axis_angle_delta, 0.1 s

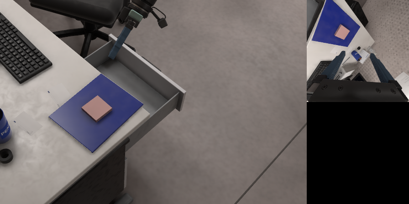R 396 109 949, 76 6 -64, 52 52 67, 80. Camera 928 679 1815, -46 -34 -82, -68 73 8

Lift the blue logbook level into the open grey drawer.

position: 0.5 -1.5 0.5; rotation: 0.83 -0.55 -0.12 8.8
